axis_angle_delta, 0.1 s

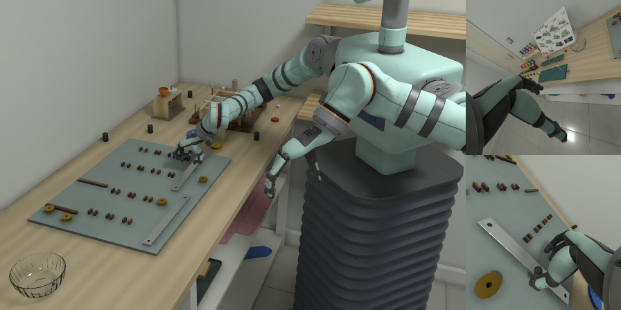R 443 -357 44, 0 0 -100, 74 -68 0, 20, tips 13 17 90, 14 62 91, 5 36 62. L 484 316 361, 0 0 -100, -100 0 0, 81, tips 13 10 103, 18 -89 104, 3 -90 105. Base. Camera 906 951 828, -38 -79 -48, -91 42 2

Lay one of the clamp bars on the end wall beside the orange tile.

right position: 0.0 0.0 0.0; gripper: 2.3; thumb: 0.0 -0.2 0.0; index: 0.0 0.2 0.0; middle: 0.0 0.0 0.0
left position: 0.0 0.0 0.0
base: 0.0 0.0 0.0
